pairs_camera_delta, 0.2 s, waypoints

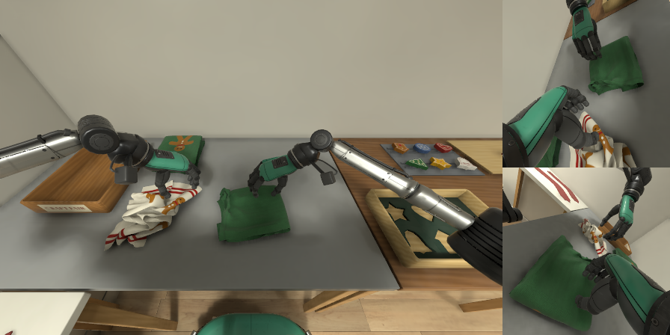R 44 79 520, -18 71 68, -98 -5 -20, 41, tips 15 19 124, 21 75 125, 4 75 125, -13 75 122, -28 77 110. L -196 60 467, -10 74 66, -80 33 -49, 55, tips 15 -12 124, 21 -82 125, 4 -82 125, -13 -82 122, -28 -84 110. Base. Head 0 36. Camera 480, 0 -71 -70

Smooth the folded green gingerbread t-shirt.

R: position x=-14 y=+9 z=-9 rotation rx=+0.5 ry=+1.7 rz=-4.0 grip=+7 thumb thumb_x=+0 thumb_y=-5 thumb_z=+0 index index_x=+0 index_y=+4 index_z=+0 middle middle_x=+0 middle_y=+5 middle_z=+0 ring ring_x=+0 ring_y=+5 ring_z=+0 little little_x=+0 little_y=+5 little_z=+0 | L: position x=-9 y=-2 z=-5 rotation rx=+1.3 ry=-3.6 rz=-5.7 grip=-1 thumb thumb_x=+0 thumb_y=-1 thumb_z=+0 index index_x=+0 index_y=+0 index_z=+1 middle middle_x=+0 middle_y=+0 middle_z=+0 ring ring_x=+0 ring_y=+1 ring_z=+0 little little_x=+0 little_y=+1 little_z=+0
